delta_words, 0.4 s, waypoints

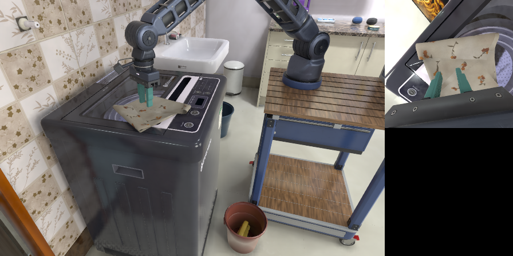R -172 408 771, -5 100 -5, -70 0 71, 33. Camera 1391, -1 56 83, 100 1 0

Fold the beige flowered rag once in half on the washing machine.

R left 2 down 45 tipnear 1 tipleft 1
